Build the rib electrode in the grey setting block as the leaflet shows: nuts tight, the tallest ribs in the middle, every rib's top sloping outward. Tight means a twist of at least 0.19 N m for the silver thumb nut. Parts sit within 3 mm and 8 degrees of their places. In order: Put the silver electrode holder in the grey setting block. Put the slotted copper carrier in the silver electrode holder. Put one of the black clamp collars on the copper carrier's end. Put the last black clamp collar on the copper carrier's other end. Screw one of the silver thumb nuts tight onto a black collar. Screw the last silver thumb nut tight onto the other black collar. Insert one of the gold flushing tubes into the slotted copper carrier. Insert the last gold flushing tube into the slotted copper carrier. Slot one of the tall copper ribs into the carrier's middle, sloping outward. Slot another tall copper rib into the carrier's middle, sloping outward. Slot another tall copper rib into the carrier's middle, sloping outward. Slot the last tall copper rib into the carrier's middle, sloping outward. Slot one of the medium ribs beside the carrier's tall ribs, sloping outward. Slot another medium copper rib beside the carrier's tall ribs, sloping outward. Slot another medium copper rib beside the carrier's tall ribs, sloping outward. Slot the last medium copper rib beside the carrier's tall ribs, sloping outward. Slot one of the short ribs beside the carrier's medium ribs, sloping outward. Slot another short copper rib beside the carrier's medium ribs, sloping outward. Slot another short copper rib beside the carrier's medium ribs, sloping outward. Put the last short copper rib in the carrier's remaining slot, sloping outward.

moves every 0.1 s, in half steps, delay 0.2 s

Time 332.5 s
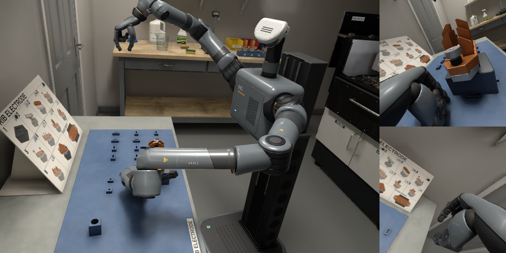C528 R437570556500600500400500496012t517527623i525566625m506544575r487540566e518556623 L472660437503593538563528427000t523456581i523453624m506456575r487460567e567603413

L488500496
L488500496i500501500
L489500494
L489502494
L490502493
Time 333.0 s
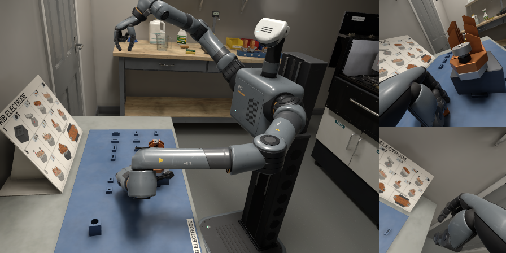C528 R437570556500600500400500496012t517527623i525566625m506544575r487540566e518556623 L469660436503592538563528428000t523456581i523453624m506456575r487460567e564604415

L490502493
L490502493
L491502491
L493502492
L494502490
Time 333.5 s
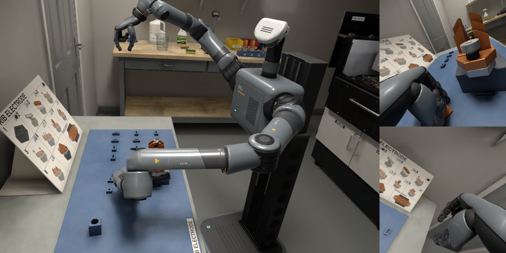C528 R437570556500600500400500496012t517527623i525566625m506544575r487540566e518556623 L467660434503593538563528427000t523456581i523453624m506456575r487460567e561604417

L495502488
L495502488
L494502490i500502499
L495502488
L496502486i500503499
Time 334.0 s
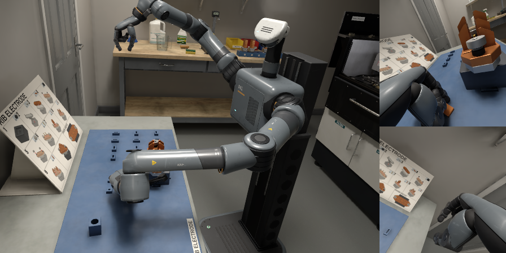C528 R437570556500600500400500496012t517527623i525566625m506544575r487540566e518556623 L465660432503592538563528427000t523456581i524452624m506456575r487460567e558605419

L496502486
L498502487
L498502490
hold
L499502497
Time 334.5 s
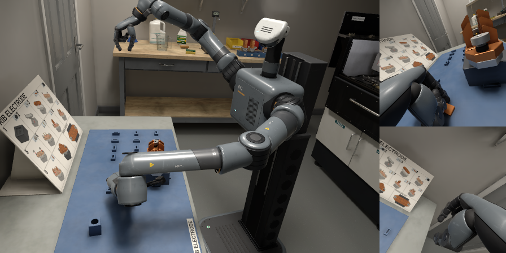C528 R437570556500600500400500496012t517527623i525566625m506544575r487540566e518556623 L464660429503593538563528427000t523456581i524452624m506456575r487460567e556605421

hold
hold
Li500504499
L500496500
L500486504
L501472507
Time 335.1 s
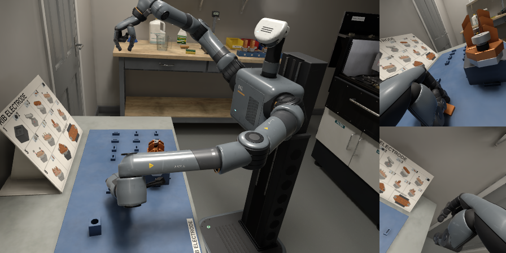C528 R437570556500600500400500496012t517527623i525566625m506544575r487540566e518556623 L464660428503593538563528427000t523456581i524453624m506456575r487460567e555605421

L502460505i500501500e512476490
L501458503i500499500e506476494
L500462500e507482495
L500472500i500499500e505486496
hold
